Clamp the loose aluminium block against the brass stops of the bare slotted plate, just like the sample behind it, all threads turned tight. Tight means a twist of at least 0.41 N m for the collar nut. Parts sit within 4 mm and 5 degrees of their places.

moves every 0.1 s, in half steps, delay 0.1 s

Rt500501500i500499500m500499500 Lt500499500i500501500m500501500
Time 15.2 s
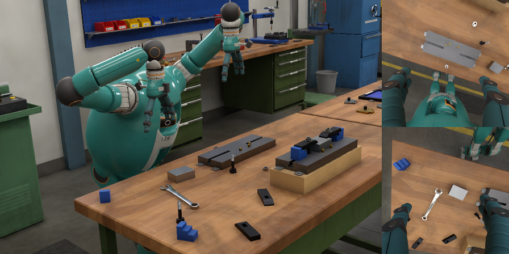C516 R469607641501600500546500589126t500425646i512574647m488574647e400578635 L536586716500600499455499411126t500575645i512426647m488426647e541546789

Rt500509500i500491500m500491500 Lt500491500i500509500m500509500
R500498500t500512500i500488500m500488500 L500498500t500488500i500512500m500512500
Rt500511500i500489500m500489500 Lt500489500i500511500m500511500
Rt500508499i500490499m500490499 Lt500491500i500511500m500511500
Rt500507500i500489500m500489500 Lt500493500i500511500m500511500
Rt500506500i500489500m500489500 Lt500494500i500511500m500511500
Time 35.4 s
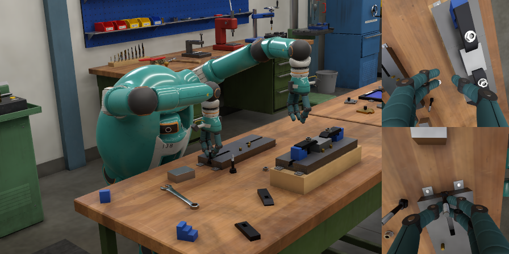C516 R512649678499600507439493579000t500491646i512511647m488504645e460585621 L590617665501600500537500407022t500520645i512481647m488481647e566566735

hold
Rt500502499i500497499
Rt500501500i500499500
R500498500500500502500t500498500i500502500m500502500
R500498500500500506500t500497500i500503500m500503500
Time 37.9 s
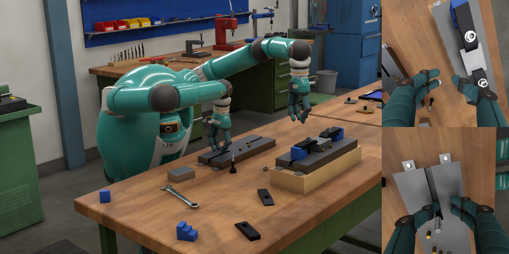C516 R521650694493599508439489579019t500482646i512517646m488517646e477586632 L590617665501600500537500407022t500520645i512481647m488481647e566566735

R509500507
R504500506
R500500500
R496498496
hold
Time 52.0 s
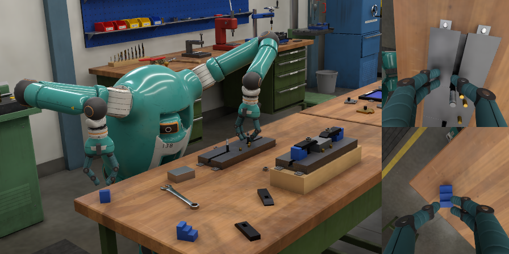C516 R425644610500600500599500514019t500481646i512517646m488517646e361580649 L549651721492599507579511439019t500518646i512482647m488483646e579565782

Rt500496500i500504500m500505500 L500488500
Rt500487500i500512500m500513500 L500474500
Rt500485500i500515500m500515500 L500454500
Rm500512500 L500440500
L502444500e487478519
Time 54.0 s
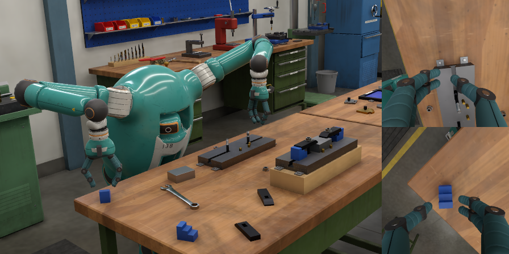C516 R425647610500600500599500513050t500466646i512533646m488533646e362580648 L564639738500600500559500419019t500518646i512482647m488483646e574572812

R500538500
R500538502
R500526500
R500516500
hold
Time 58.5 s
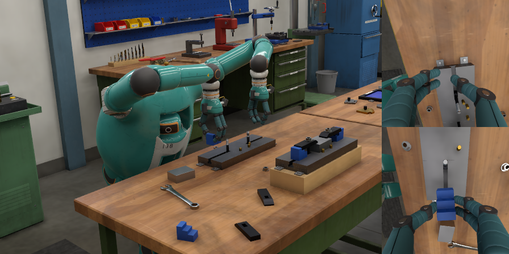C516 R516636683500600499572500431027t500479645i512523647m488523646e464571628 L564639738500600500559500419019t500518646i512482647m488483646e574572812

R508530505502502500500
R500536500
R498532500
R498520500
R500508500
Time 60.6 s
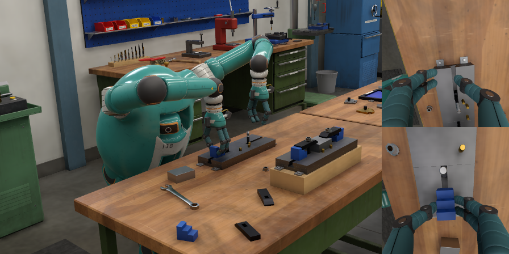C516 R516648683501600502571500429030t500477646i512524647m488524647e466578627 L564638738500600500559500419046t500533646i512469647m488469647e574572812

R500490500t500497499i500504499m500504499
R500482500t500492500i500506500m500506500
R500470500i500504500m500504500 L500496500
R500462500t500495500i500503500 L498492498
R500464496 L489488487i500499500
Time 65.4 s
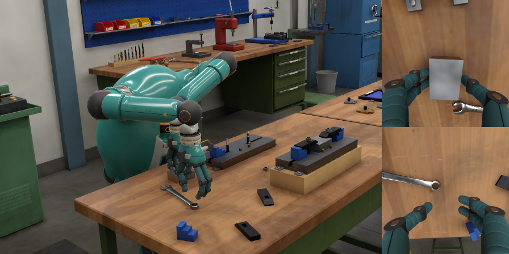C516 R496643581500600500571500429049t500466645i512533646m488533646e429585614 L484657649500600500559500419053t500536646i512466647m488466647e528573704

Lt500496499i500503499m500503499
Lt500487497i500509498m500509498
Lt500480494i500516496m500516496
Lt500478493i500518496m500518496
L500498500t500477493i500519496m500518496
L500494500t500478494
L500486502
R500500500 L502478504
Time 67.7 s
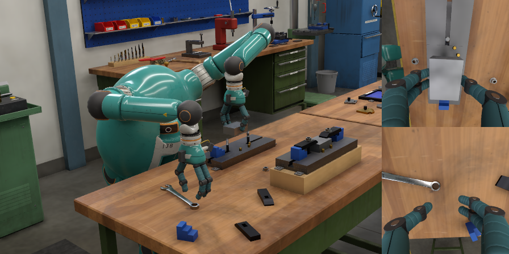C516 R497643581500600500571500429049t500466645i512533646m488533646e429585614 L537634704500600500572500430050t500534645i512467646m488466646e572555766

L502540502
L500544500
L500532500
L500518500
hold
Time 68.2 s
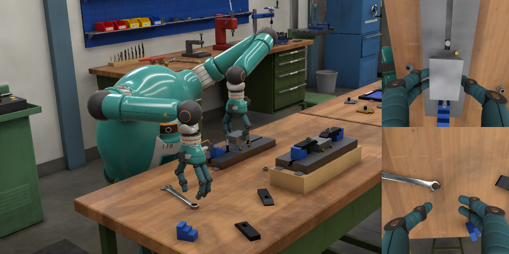C516 R497643581500600500571500429049t500466645i512533646m488533646e429585614 L538644704500600500572500430050t500534645i512467646m488466646e574559764

hold
hold
L498502498
L498508498
L498518498
L498522500
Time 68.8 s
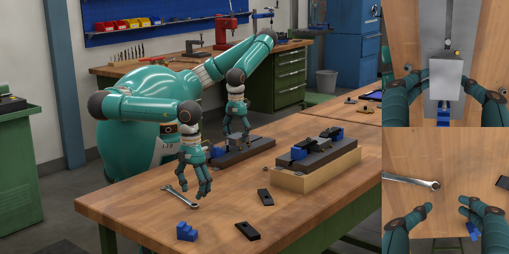C516 R497643581500600500571500429049t500466645i512533646m488533646e429585614 L538647704500600500572500430050t500534645i512467646m488466646e574559762

L500520500
L500512500
L502504500
L504500502
L506498502
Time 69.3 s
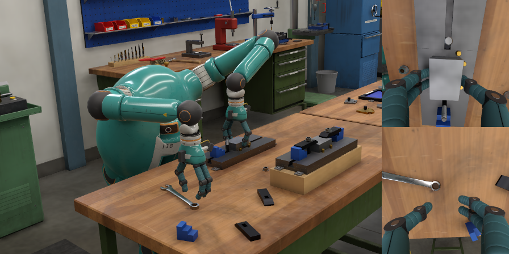C516 R497643581500600500571500429049t500466645i512533646m488533646e429585614 L538649704500600500572500430050t500534645i512467646m488466646e575561761

L504498500
hold
hold
R500498500 Lt500489498i500510499m500509499
R500494500 Lt500501500i500501500m500501500
R500488500 Lt500502500i500499500m500499500
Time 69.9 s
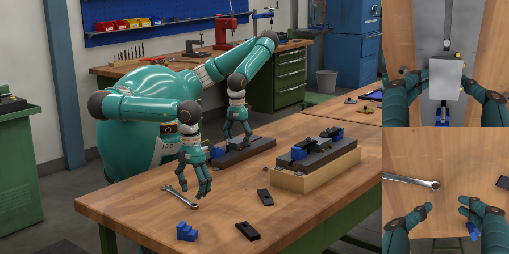C516 R497642581500600500571500429049t500466645i512533646m488533646e429585614 L538649704500600500572500430053t500535645i512465647m488465646e575561762

R500484500 L502494500t500503500i500498500m500498500
R500486500 L502484500t500503500i500497500m500497500
R500492500 L500470500t500508500i500492500m500492500e493482513
R500496500 L500448500i500492500m500491500e489474519
L500432500500500500500i500495500m500495500e490472525
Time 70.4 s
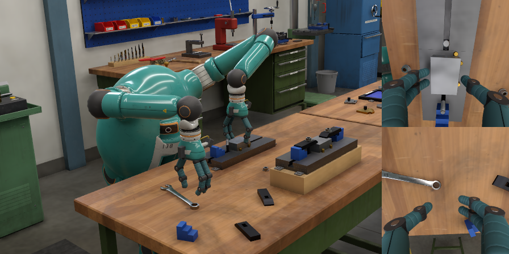C516 R496640581500600500571500429049t500466645i512533646m488533646e429584614 L539642704500600500572500430066t500542645i512459647m488458647e574558764

L500440500
L498462502
L500482500
L500494500
hold
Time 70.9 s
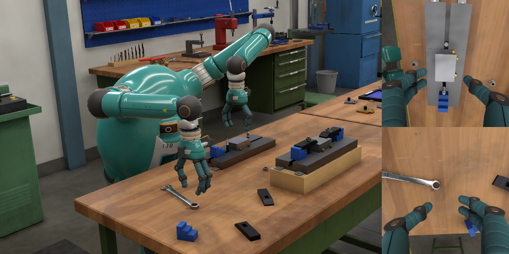C516 R497640581500600500571500429049t500466645i512533646m488533646e429584614 L539633704500600500572500430070t500544645i512457647m488456646e573555767

L500500500
B501500501
B507503511
B519507528
R506502500500500502500 B531512546
B539516556
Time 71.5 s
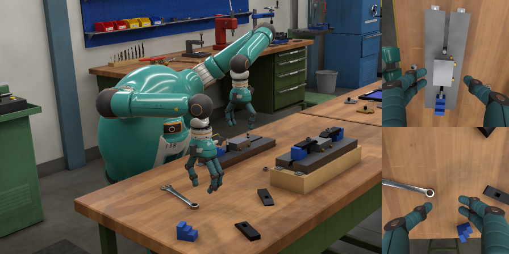C516 R515639582501600500576500435049t500466645i512533646m488533646e446584610 L548633708501600500577500436070t500544645i512457647m488456646e578555773

B541517559
B536515552
B525510538
B512505519
hold
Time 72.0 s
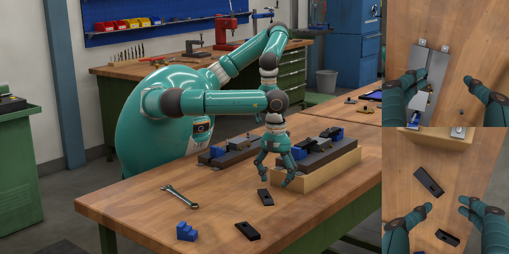C516 R560640589499600500585501448049t500466645i512533646m488533646e486584606 L572633719500600500586500449070t500544645i512457647m488456646e589555788

hold
hold
hold
hold
hold
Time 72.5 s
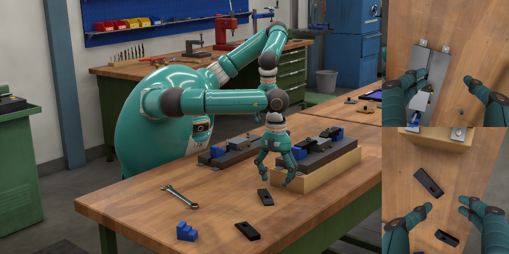C516 R558640589500600500585500448049t500466645i512533646m488533646e485584606 L570633718500600500586500449070t500544645i512457647m488456646e589555788

hold
R487500493500490500500 L514498497
R471500482500478500500 L535496492
R445500466500462500500 L565492483
R422500451502446500500 L591486478
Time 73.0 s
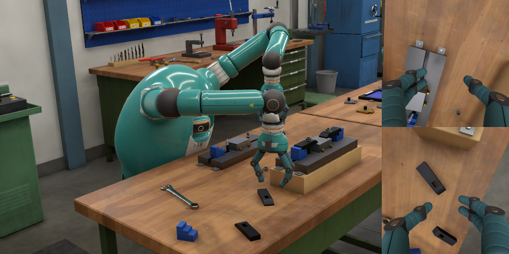C516 R550640584500600500594500467049t500466645i512533646m488533646e480584604 L581632716500600500586500449070t500544645i512457647m488456646e590557788

R408502442502434500500 L606484475
R402506441502428500500 L614484472e509514481
R399506439500426502500 L618486472e508512469
R399508439500426502500 L616488472
R399508437502426500500 L610492472498500498500
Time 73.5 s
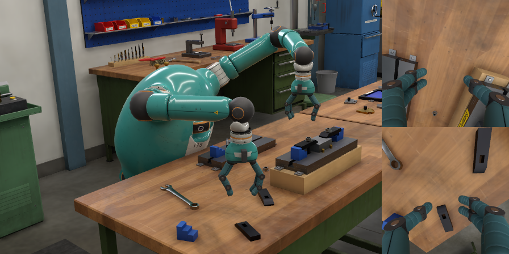C516 R526641569500600500597500525049t500466645i512533646m488533646e459584602 L608628710500600501586501449070t500544645i512457647m488456646e593561782

R399510437502426500500 L600496475
R399508437500426500500 L577496481
R402510441500426500500 L547498487
R404508443502430500500 L522500494
R412508448502436502500
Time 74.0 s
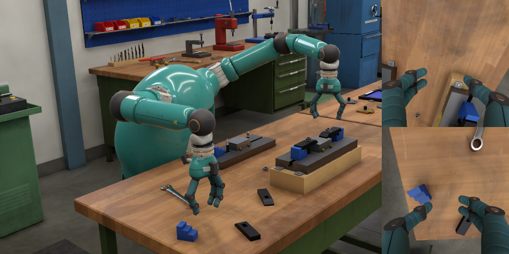C516 R497644550501600500556499583049t500466645i512533646m488533646e446584604 L626628706500600500586500449070t500544645i512457647m488456646e595566774

R435506460500452502500
R462504477500468500500
R481500487500484500500
R494500496
hold
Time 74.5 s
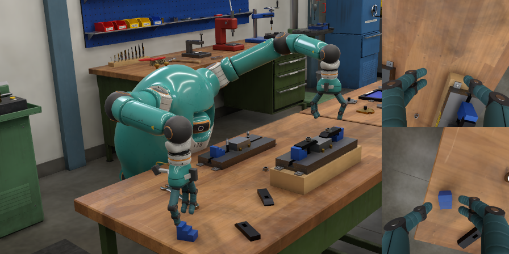C516 R490645546500600501538499592049t500466645i512533646m488533646e444584604 L626628706500600500586500449070t500544645i512457647m488456646e595566774

hold
R506504498
R510512497
R508524497
R504532498
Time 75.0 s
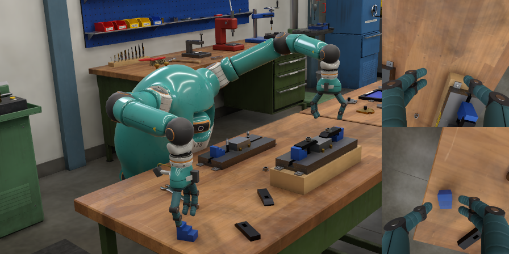C516 R491647545500600500538500592049t500466645i512533646m488533646e445585604 L626628706500600500586500449070t500544645i512457647m488456646e595566774

R502536500
R502536500e504502500
R500528500e502498502
R500516500498498500500
hold
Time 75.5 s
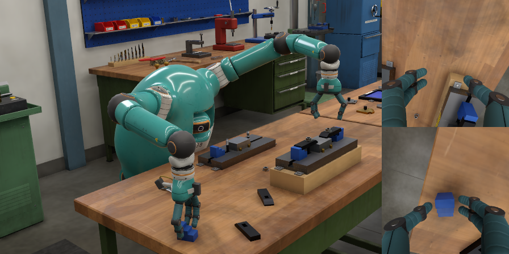C516 R492655545500600500538500593049t500466645i512533646m488533646e446586604 L626628706500600500586500449070t500544645i512457647m488456646e595566774

R500502500500500500500
R500500500
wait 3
Rt500505500i500495500m500496500
hold
Rm500496500
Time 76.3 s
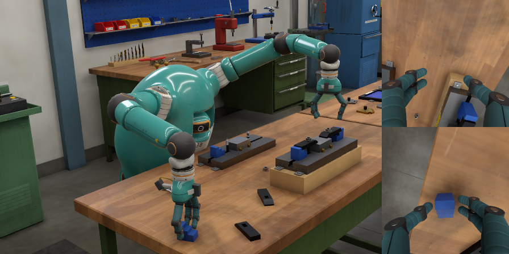C516 R492655545500600500538500593044t500469645i512530646m488531646e446586604 L626628706500600500586500449070t500544645i512457647m488456646e595566774

Rt500505500i500495500m500496500
Rt500505500i500495500m500496500
Rm500496500
Rt500505500i500495500m500496500
Rt500504500i500496500m500496500
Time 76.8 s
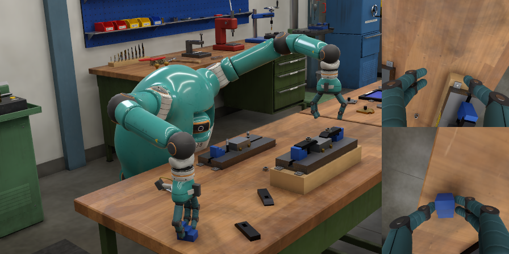C516 R492655545500600500538500593032t500475645i512524646m488525646e446586604 L626628706500600500586500449070t500544645i512457647m488456646e595566774

Rt500499500i500496500m500496500
Rt500499500i500501500m500496500
Rm500496500
Rt500507498i500496499m500498499
Rt500513496i500490497m500493497
Rt500518494i500486496m500489496
R500498500m500488496
R500494500
R502490504
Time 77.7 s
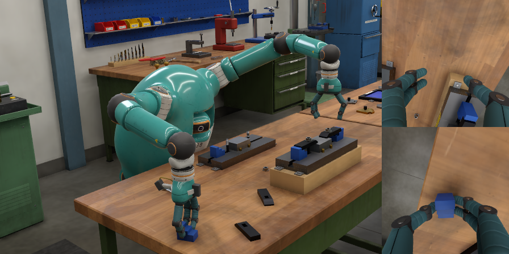C516 R492655545500600500538500593027t500478645i512522646m488522646e446586604 L626628706500600500586500449070t500544645i512457647m488456646e595566774

R505484510500502500500
R512472531500510500500
R524458560500520500500
R536446590500528500500
R544442609500534500500
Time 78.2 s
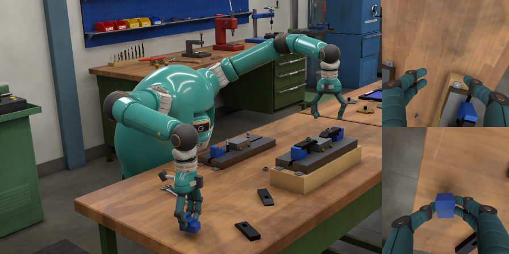C516 R495649554500600500547500588027t500478645i512522646m488522646e440582606 L626628706500600500586500449070t500544645i512457647m488456646e595566774

R549442621500536500500
R549442623500538500500
R551446623500538500500
R549456621500538498500
R551468623502538498500
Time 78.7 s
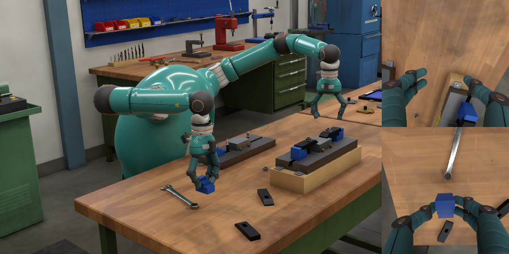C516 R507634587500600499573501568027t500478645i512522646m488522646e436579608 L626628706500600500586500449070t500544645i512457647m488456646e595566774

R549482621502538500500
R551494621502538500500
R551498623502540500500e553498484
R551498625502540500500e567492485
R549496623500538500500
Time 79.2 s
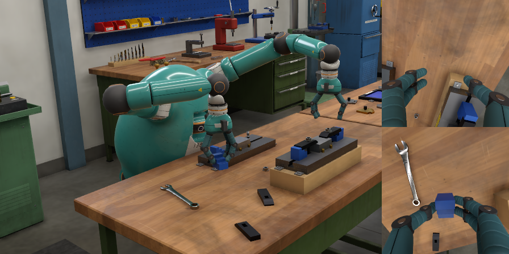C516 R519631619500600500592500538027t500478645i512522646m488522646e449579605 L626628706500600500586500449070t500544645i512457647m488456646e595566774

R549498621500538500500
R549498621502538498500
R549498621502538498500
R549498621502538498500e620486518
R549498623500540500500e626478531
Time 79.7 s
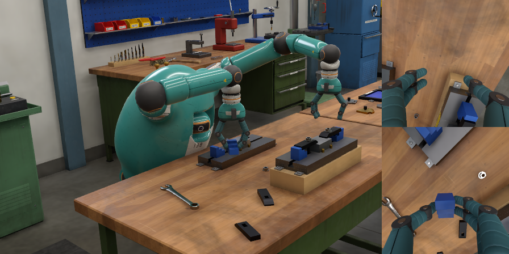C516 R533631656500600500600500501027t500478645i512522646m488522646e478576606 L626628706500600500586500449070t500544645i512457647m488456646e595566774

R547498623500540500500e625476545
R549498625502540498500e622478558
R549498621502538498500e615478570
R549498621500538498500e608478579 L500498500
R547498621500538500500e601480591
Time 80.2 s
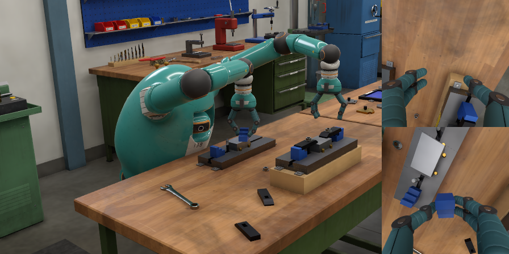C516 R545631689500600500594500467027t500478645i512522646m488522646e510570623 L626628706500600500586500449070t500544645i512457647m488456646e595566774

R547496621502538500500e589480600
R547496621502538498500e578480607
R546498617500538498500e566482608
R542500609500534498500
R534504586502526498500
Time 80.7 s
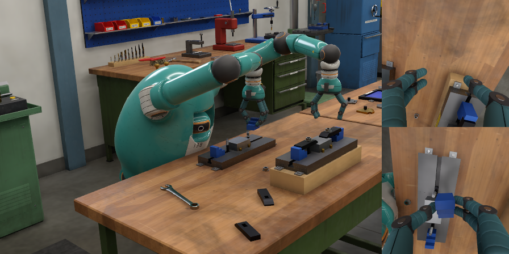C516 R557631720499600499578500437027t500478645i512522646m488522646e530566651 L626628706500600500586500449070t500544645i512457647m488456646e595566774

R522516555502518498500
R510530525
R503546508
R500548500500500500500
R500536498
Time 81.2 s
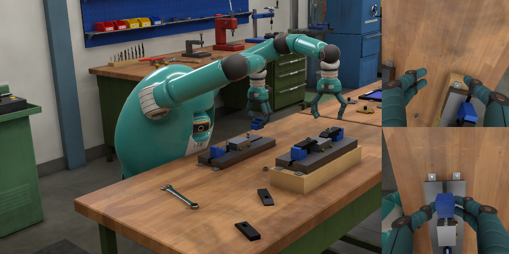C516 R560639728500600500572500431027t500478645i512522646m488522646e535571659 L626628706500600500586500449070t500544645i512457647m488456646e595566774

R500520500
hold
hold
hold
R498500498502500498500
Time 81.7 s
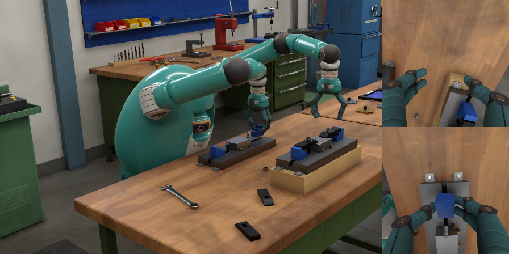C516 R560643728500600500572500431027t500478645i512522646m488522646e535572659 L626628706500600500586500449070t500544645i512457647m488456646e595566774

R496506498504500498500
R496512498504500498500
R498516500e500502498
R500514500
R500508500
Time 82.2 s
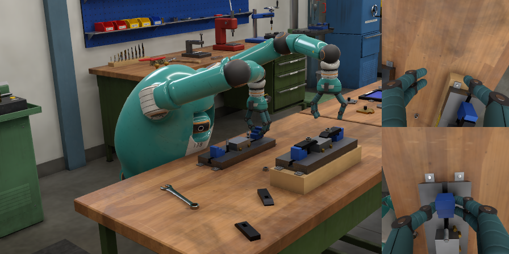C516 R559647728501600502572500431027t500478645i512522646m488522646e535573657 L626628706500600500586500449070t500544645i512457647m488456646e595566774

R500502500
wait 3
R500498500t500508498i500493498m500494499
Rt500501500i500499500m500499500
Rt500498500i500502500m500501500
R500494500t500497500i500503500m500503500
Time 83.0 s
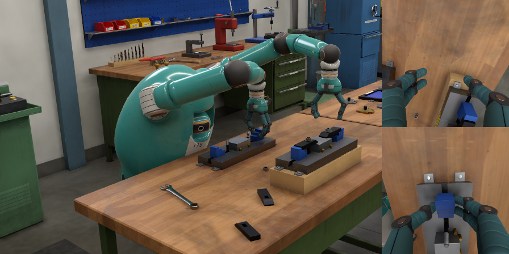C516 R559647728501600502572500431030t500476646i512523647m488523646e536574657 L626628706500600500586500449070t500544645i512457647m488456646e595566774

R500484500t500497500i500504500m500504500
R500472500t500492500i500508500m500508500
R500452496
R499436486500498500500
R497438460500492500500
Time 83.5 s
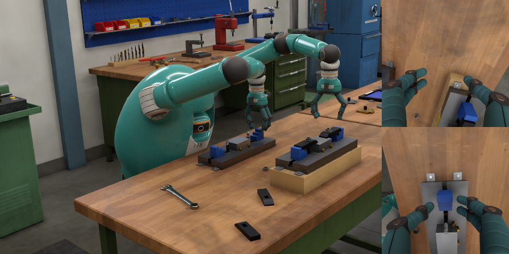C516 R559636726502600502573500432046t500468645i512531647m488531646e533569656 L626628706500600500586500449070t500544645i512457647m488456646e595566774

R493456430500486502500t500499500
R491478402500482502500m500501500e456496421
R490492386498478502500
R489498376498476500500
R489502376500476500500
